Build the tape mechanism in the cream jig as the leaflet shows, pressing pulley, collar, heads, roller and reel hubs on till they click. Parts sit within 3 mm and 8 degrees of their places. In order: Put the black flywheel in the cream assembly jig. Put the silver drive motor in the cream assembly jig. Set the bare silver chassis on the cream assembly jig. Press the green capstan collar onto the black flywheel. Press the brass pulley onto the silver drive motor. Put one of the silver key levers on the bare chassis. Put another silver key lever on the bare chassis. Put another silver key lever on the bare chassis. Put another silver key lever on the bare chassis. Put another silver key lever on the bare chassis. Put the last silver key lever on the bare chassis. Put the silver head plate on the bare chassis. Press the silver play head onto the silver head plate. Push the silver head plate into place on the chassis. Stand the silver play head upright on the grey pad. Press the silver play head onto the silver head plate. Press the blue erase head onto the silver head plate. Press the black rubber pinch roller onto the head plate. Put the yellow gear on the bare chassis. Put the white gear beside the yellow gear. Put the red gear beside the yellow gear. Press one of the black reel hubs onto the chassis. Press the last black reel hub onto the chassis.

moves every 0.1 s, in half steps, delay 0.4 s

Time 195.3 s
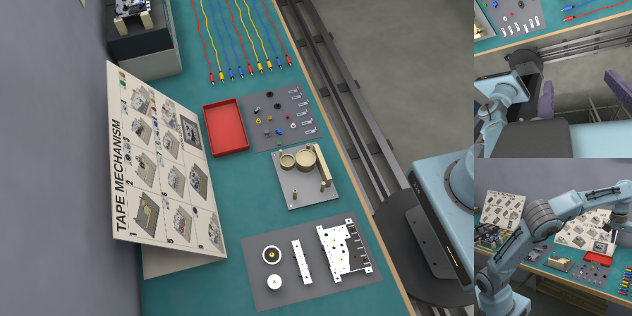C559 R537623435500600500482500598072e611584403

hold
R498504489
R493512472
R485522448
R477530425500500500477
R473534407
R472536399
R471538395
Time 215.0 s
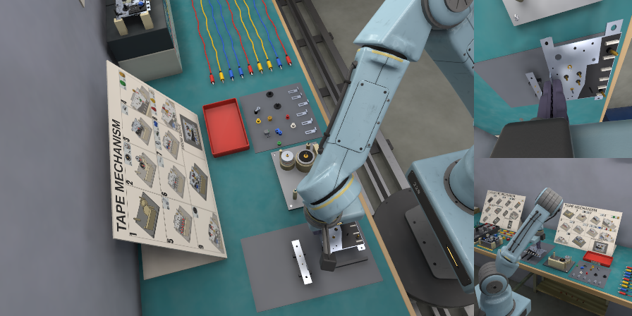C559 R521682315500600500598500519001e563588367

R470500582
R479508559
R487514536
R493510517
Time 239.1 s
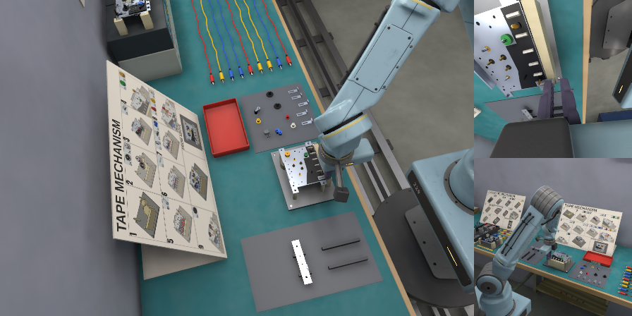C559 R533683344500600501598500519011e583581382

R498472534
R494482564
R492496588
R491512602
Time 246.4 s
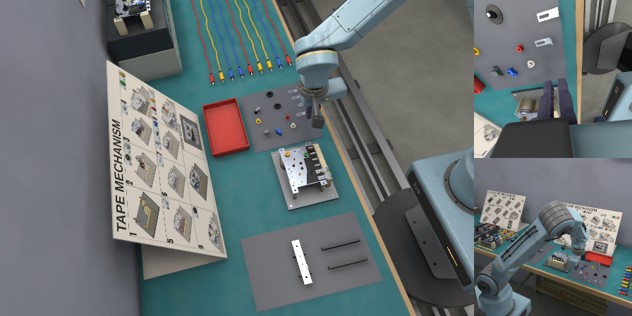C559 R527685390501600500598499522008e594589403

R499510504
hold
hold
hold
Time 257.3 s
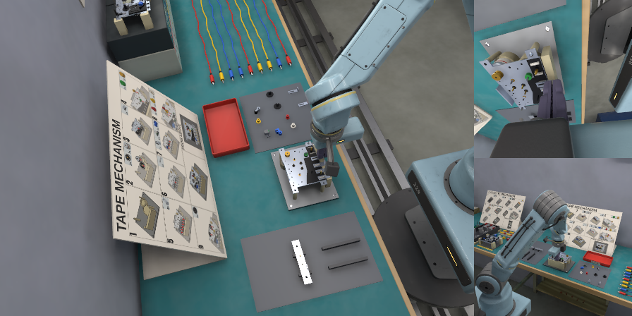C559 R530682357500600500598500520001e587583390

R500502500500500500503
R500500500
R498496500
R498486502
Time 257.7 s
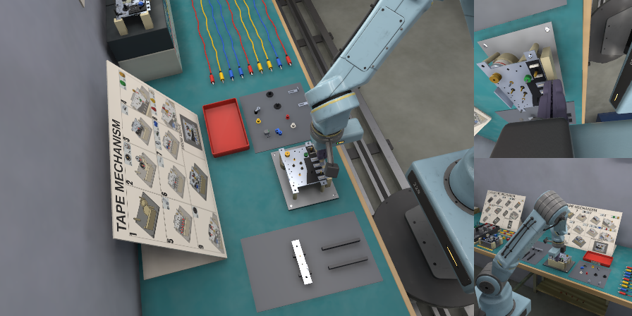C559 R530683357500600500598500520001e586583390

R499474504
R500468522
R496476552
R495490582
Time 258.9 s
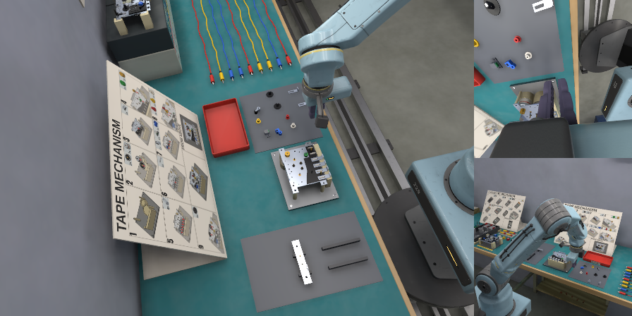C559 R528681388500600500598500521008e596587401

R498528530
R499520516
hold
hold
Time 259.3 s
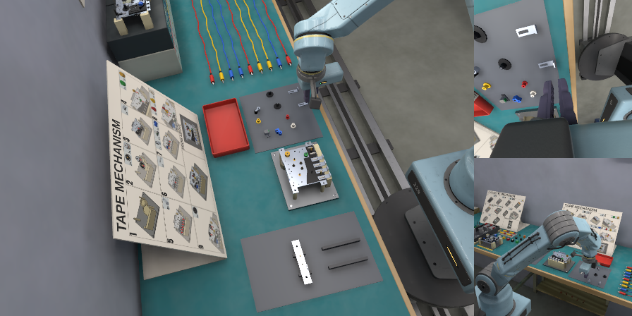C559 R528689406501600500598499521008e597594410

hold
hold
R500504500500498502500
R500510500
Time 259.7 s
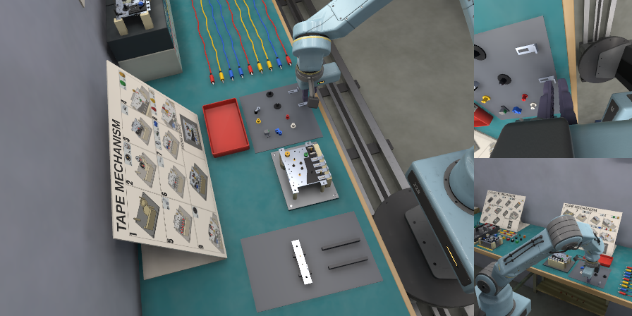C559 R528692409500600500598499521008e596597413

R500514500
R500514498
R502510500
R504504501500500500492
hold
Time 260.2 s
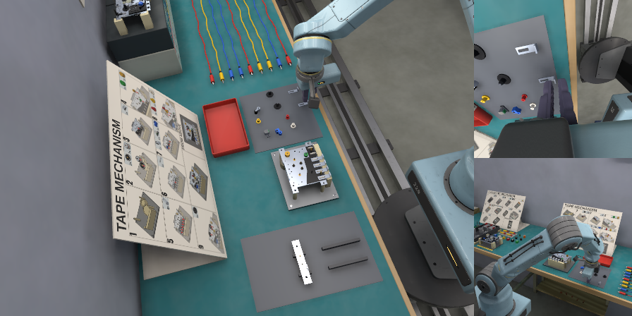C559 R528693409500600500598500521008e596598414

hold
hold
hold
hold
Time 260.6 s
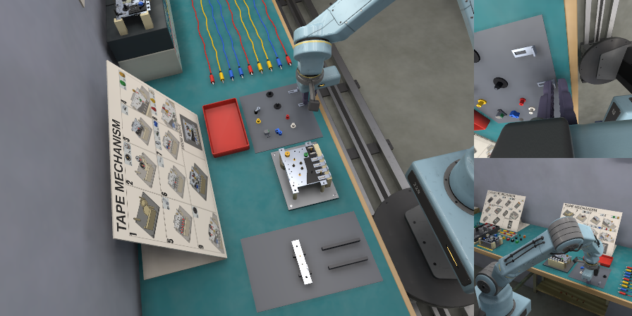C559 R528695409500600500598500521006e596599414

R500496500
R500480500
R501462494
R501454462
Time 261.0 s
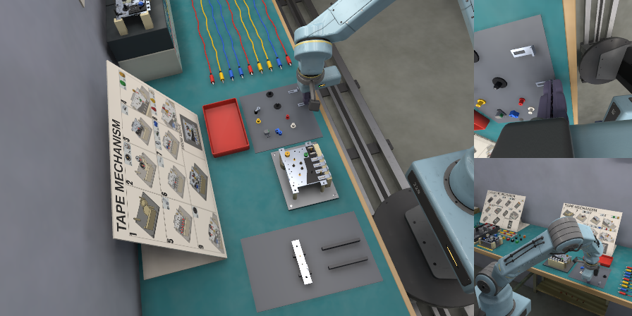C559 R528695409500600500598500521001e596599414

R502454425
R503456399
R504462391500502498500
R503470385e482460442
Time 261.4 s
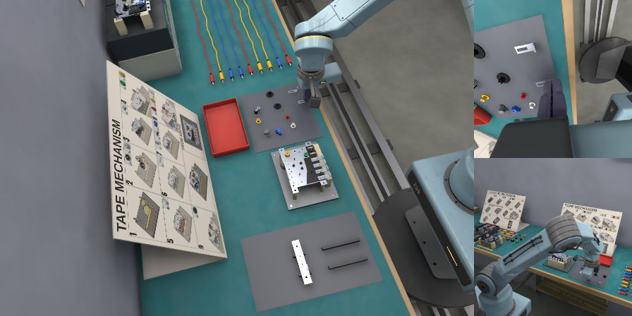C559 R528690408499600500598501521001e598594411

R503476387500502500500
R503482399
R504490415
R502502437
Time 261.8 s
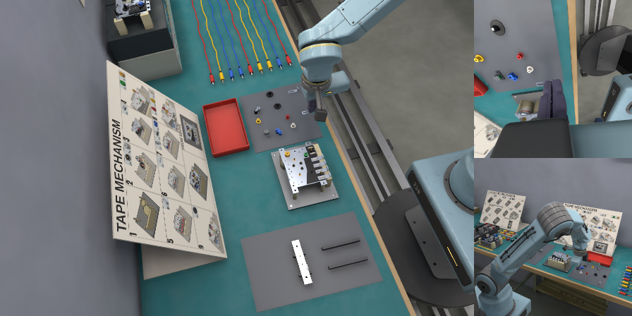C559 R529682389500600501598500521001e597587403

R501510462
R499508482
hold
hold
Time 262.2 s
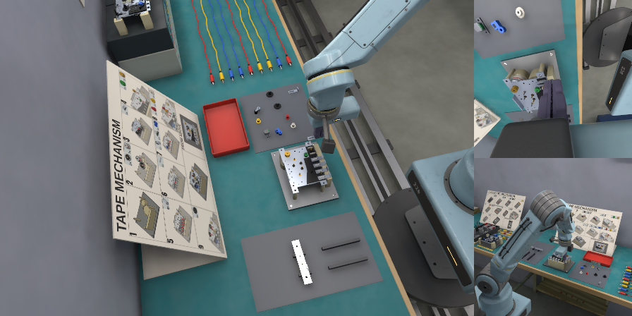C559 R529678366500600501598500520001e592581392

hold
R500512500
R500524498502502500500
R500520500
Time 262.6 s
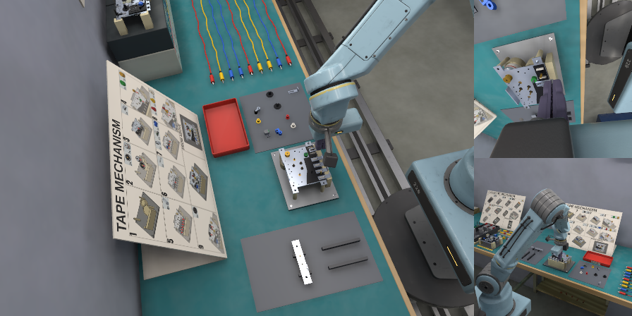C559 R529679361500600501598500520001e590582390

R500510502502500500500
R500506502
R498506500
hold
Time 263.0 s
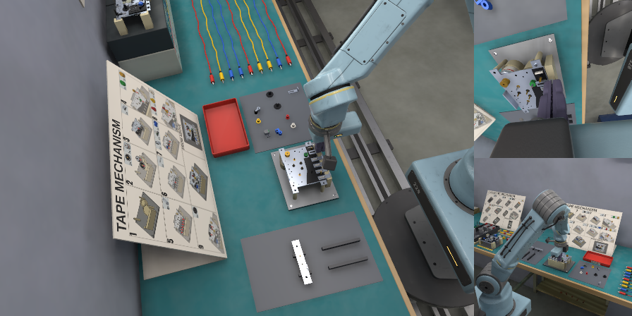C559 R529682361500600502598500519001e588583390

R500502500
hold
hold
R500502500500500500514
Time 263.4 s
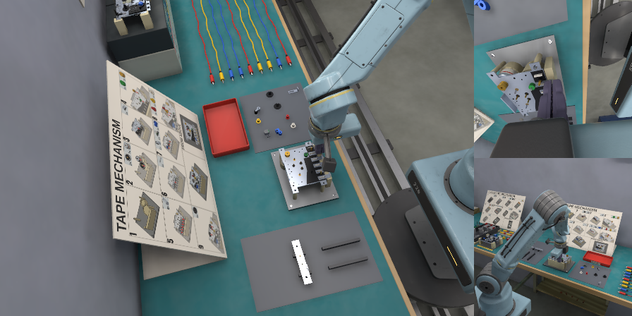C559 R529683361500600502598500519001e587583390

R500502500500500500503
R500500500
R498496500
R498486500
R500474500
R498470520
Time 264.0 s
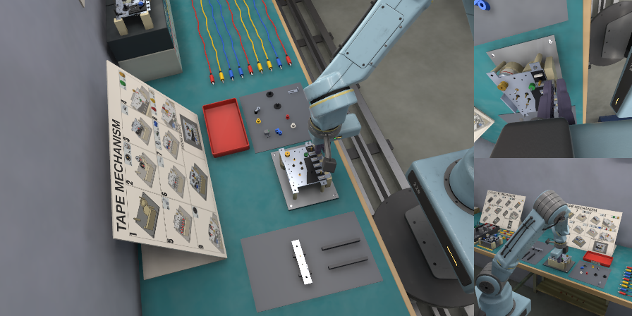C559 R529684361499600502598500519008e587583390

R494478554
R489490581
R488500595498500500500
R486506605
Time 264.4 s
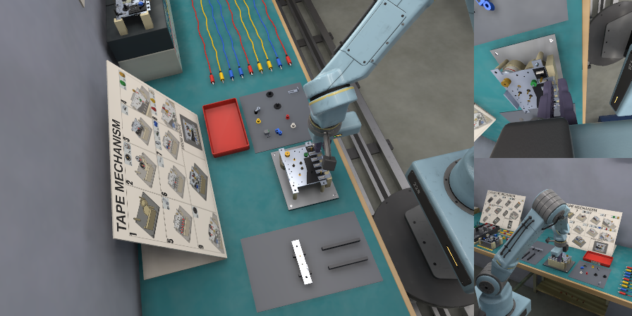C559 R529680361499600502598500519008e589582390

R486510609
R486516605
R486520605500502500500
R487524603
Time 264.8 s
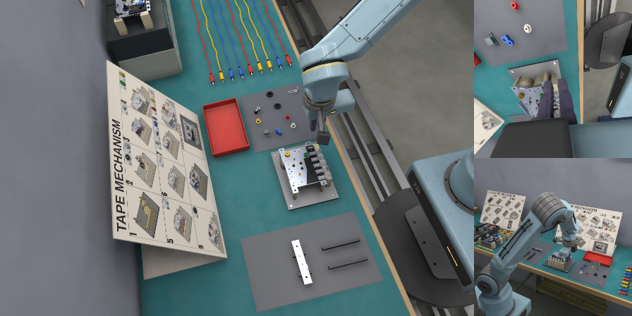C559 R527678376500600501598500519008e594583396

R488528597
R490532586500500500500
R491536570
R494534544
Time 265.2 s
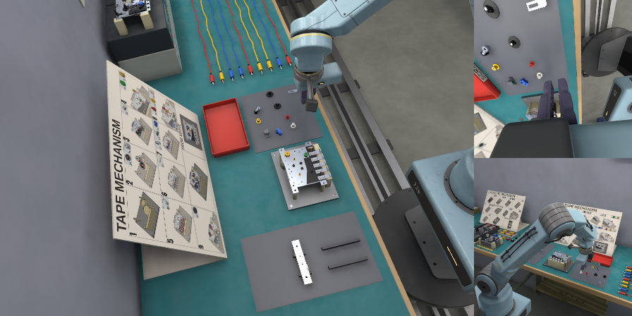C559 R524681403500600500598500519008e596593409

R496532522
R499522508
hold
R500502498
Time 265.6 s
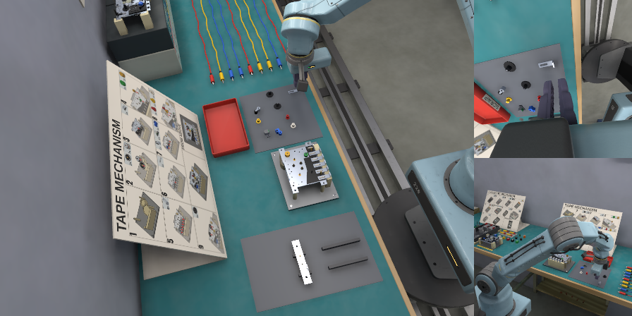C559 R522689420500600500598500519008e594601416

hold
hold
R500504500
R500508500
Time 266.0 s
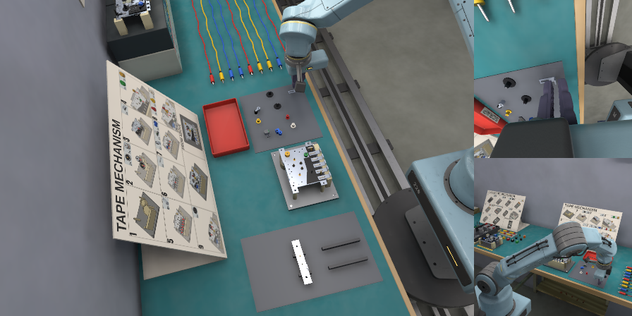C559 R522692422500600500598500519008e594603417

R500514500
R500514500
R502510500
R504504501500500500492
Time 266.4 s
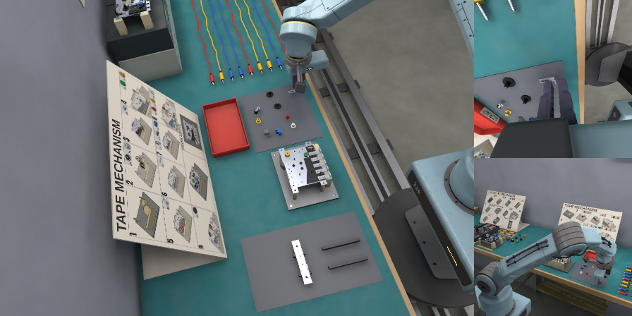C559 R522693422500600500598500519008e593603417

hold
hold
hold
hold
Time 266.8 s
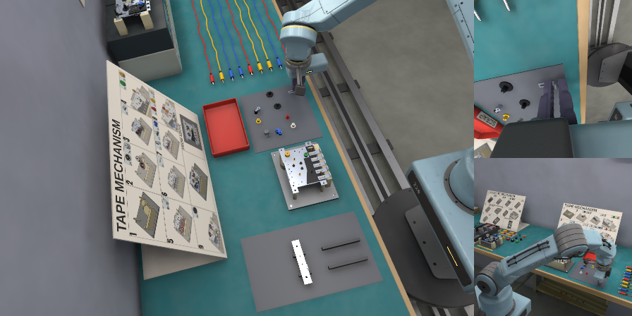C559 R522695422500600500598500519008e593604418

hold
R500496500
R500482500
R501464494
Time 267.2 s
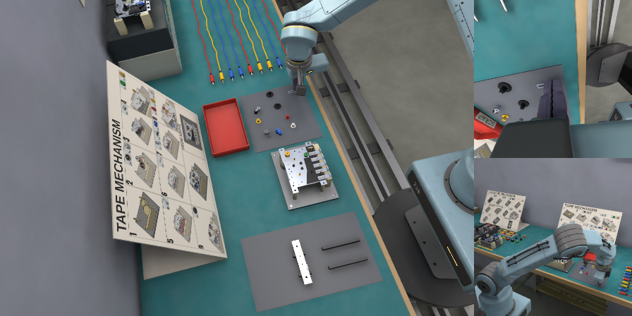C559 R522696422500600500598500519001e593604418

R504452466
R508450434
R510454412
R511462398
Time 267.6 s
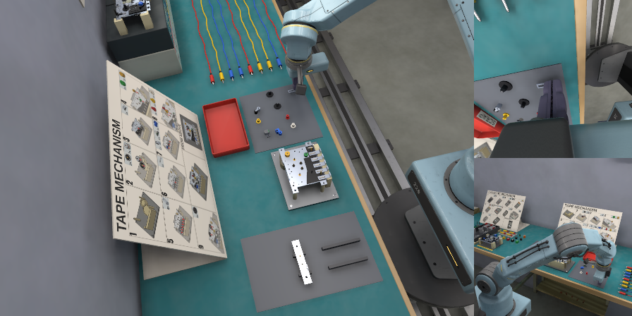C559 R522693422500600500598500519001e594602417

R512470390
R513476386
R513480386
R512486392498498500500
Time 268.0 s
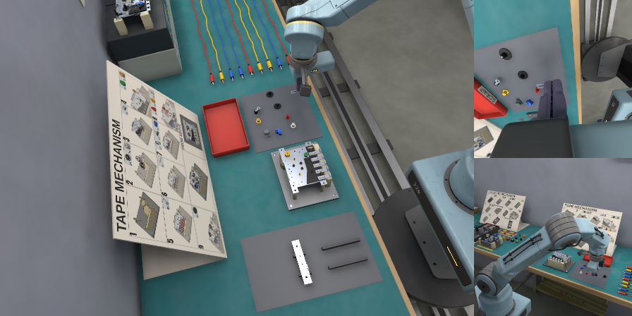C559 R524684409500600501598500519001e596594410

R509492406
R509500420
R506508444
R504512468
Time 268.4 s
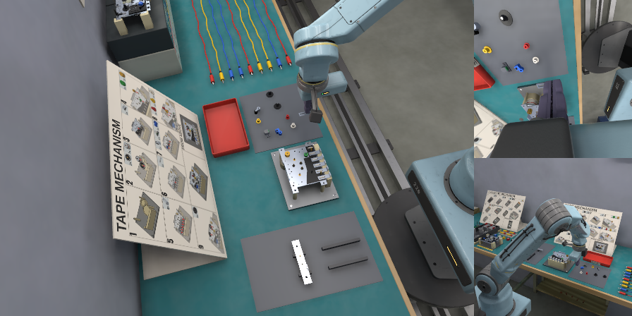C559 R526678385500600501598500518001e595586400

R501510486
hold
hold
hold
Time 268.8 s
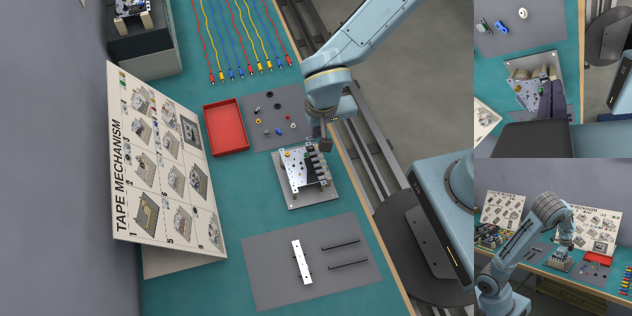C559 R528678368500600500598500519001e592583393

R500514500
R500524502
R500520500
R502510498
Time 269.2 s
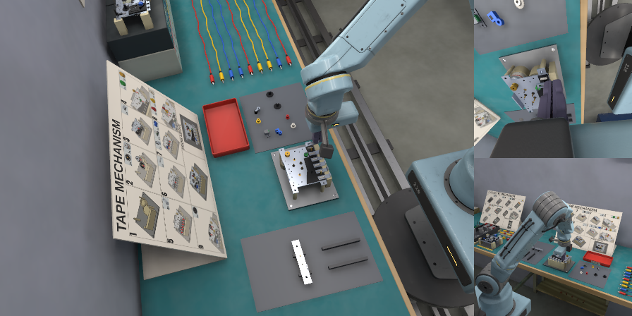C559 R528679366500600500598500519001e591583393

R500506500
R500506500
hold
hold
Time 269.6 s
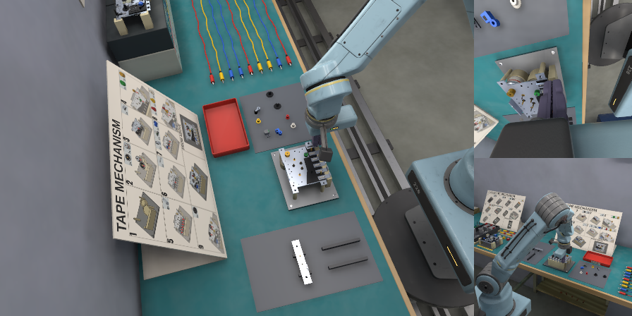C559 R528683366500600500598500519001e589585394

hold
R500500500500500498514
R500500500500500498503
R498500500500500500500
R498496500
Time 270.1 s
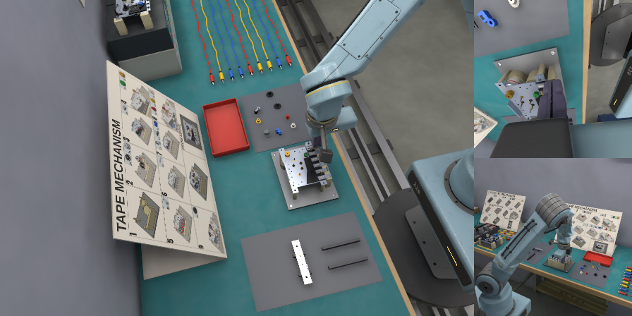C559 R528684366500600500598500519001e588585394

R498486500
R498470498
R494468477
R489478439
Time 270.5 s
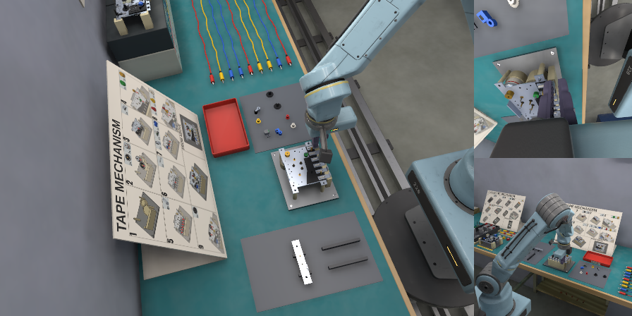C559 R528684366500600500598500519008e588585394

R483490407
R480500390
R477506386
R477510384
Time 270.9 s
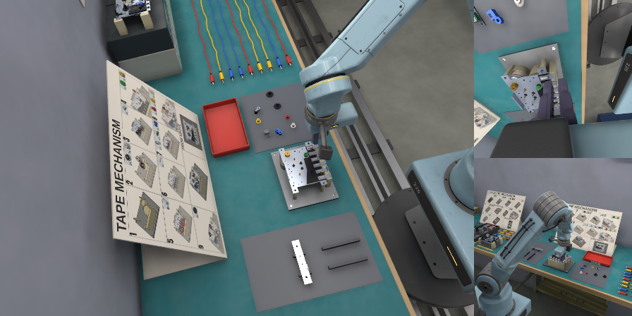C559 R527678362500600500598500519008e588582390

R479512386
R479514386
R478518388
R480522388
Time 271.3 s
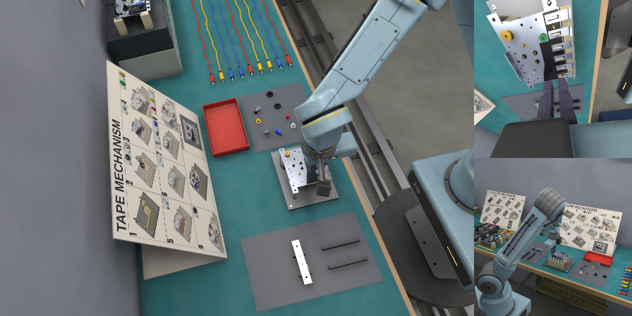C559 R523678338500600500598499519008e575584379

R480524401
R484526414e446538449
R487528437e453540469
R493528460e467530480
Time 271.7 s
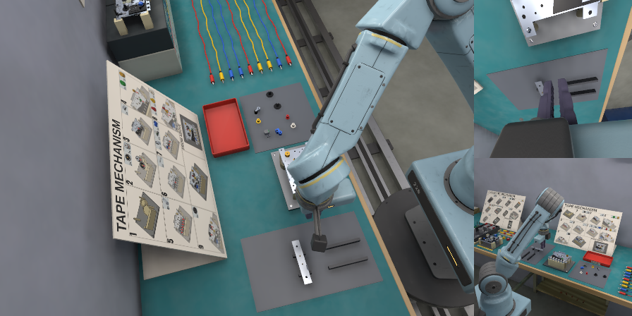C559 R518681317500600500598500519008e564588369

R496520479e482516488
Re493506497
hold
hold
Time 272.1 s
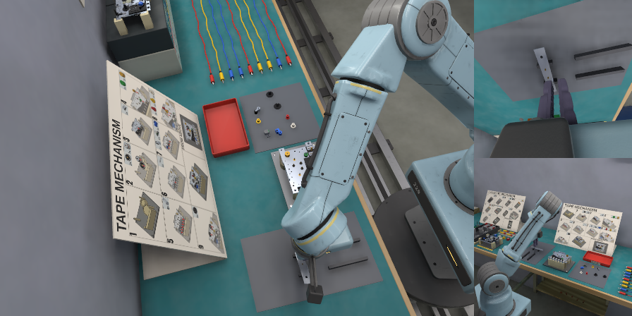C559 R515687298500600501598499519008e552596358

hold
R500506500
R500510500
R500510500
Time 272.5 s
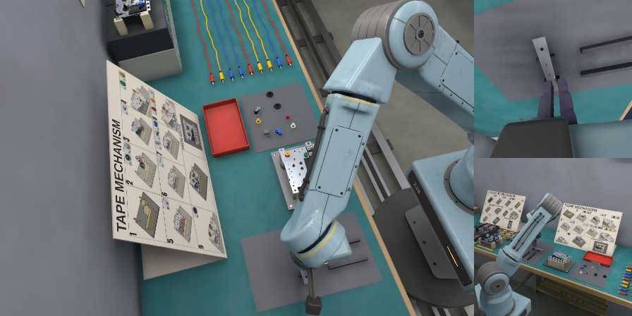C559 R514689295500600500598500519008e549598357

R500508500
R502506500
R504504501
hold
hold
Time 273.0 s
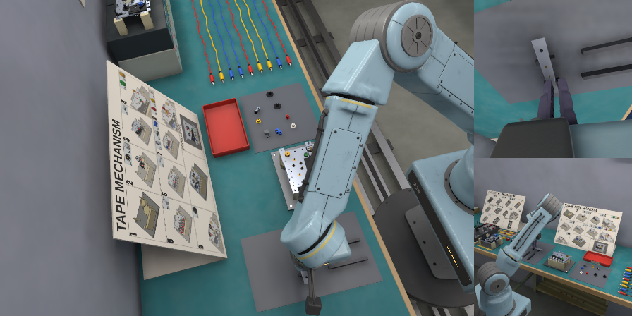C559 R514691295500600500598500519008e549599357

R500498500500500500492
hold
R500500500
hold
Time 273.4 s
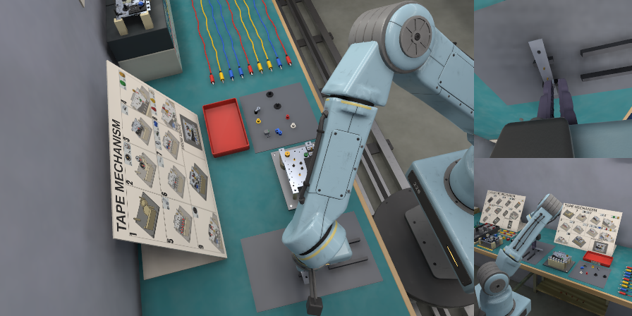C559 R515692295500600500598500519008e548599357

hold
hold
R500498502
R502486509
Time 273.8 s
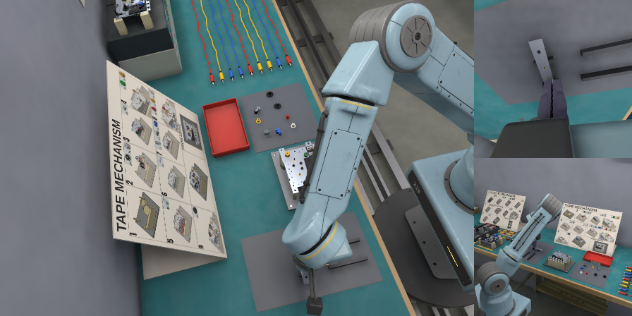C559 R515692295500600500598500519001e548599357

R505470519
R510460543
R518458568
R524460590
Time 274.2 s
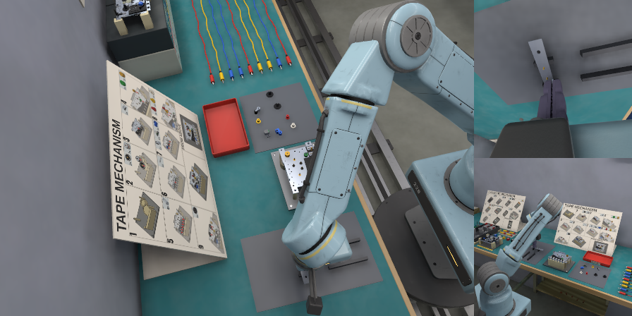C559 R515691296500600500598500519000e549599357

R526464602
R525470604
R527474605
R527480607
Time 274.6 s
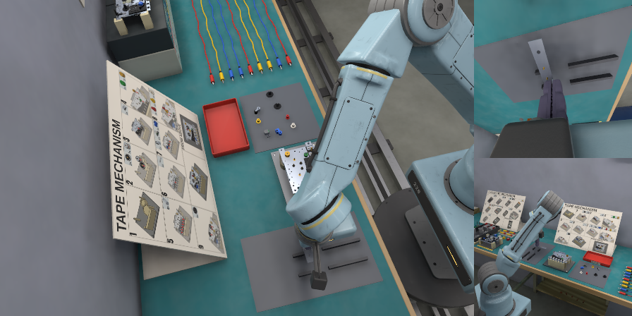C559 R518683307500600500598500520000e556593364

R525486604
R520496589
R519504575
R513512551
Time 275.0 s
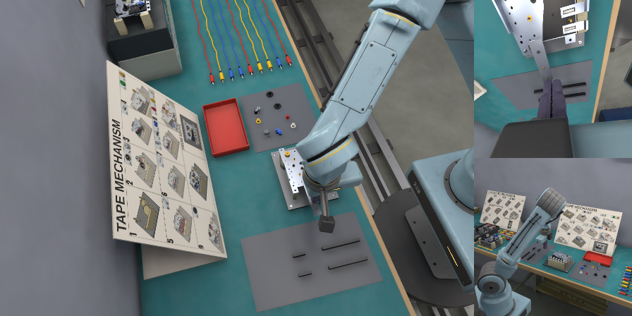C559 R524676333500600500598500519000e576584381

R507518530
R502512513
hold
R500500500
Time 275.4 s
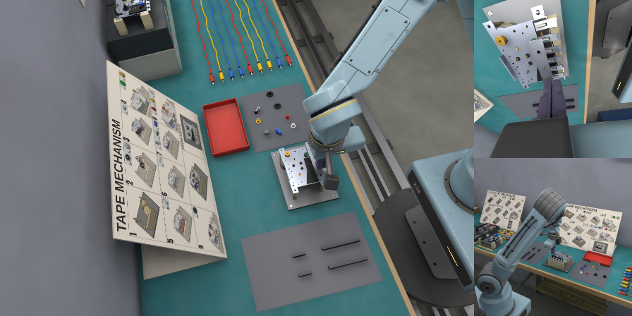C559 R528676348500600500598500520000e584583387

hold
hold
R500502500
R502506500
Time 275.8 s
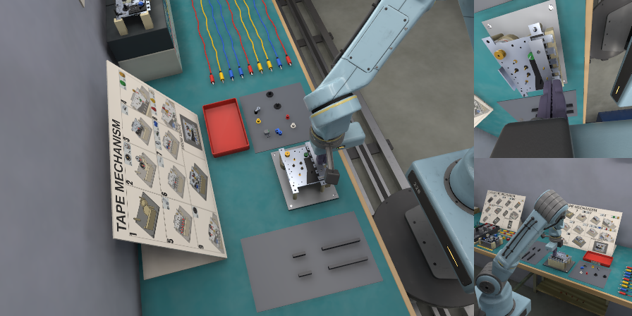C559 R529678351500600500598500519000e585583390

R502510500
R500512500
R500514500
R500512500
R500508500500500502500
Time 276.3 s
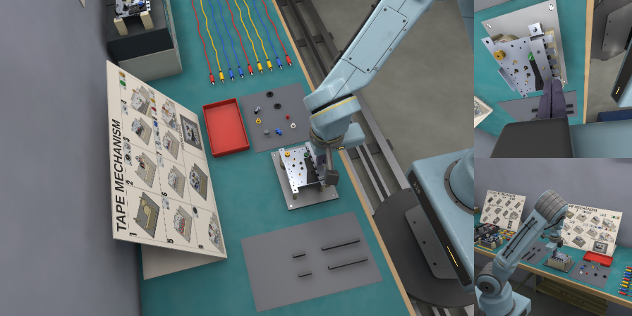C559 R529679351500600500598500519000e585584390

hold
hold
hold
R500500502500500500514
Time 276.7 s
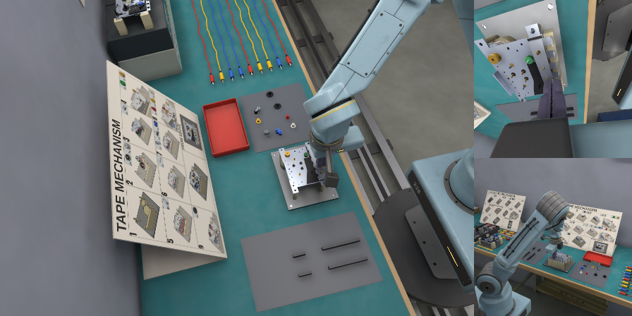C559 R529681351500600500598500519000e583584390

hold
hold
R498498500
R496490501500498500505
R495478503500494500500
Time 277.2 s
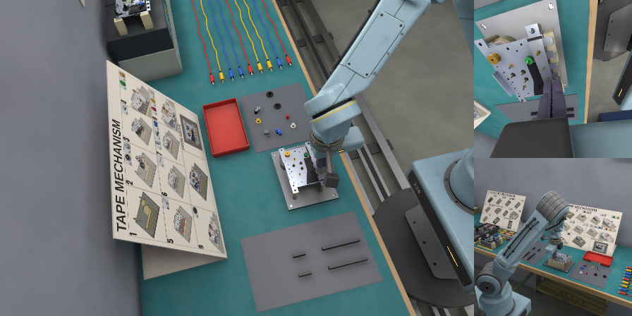C559 R529682351499600500598501520000e584584390

R490476512500484500497
R477486524500466500500
R467498537500450500511
R459504545500436500500
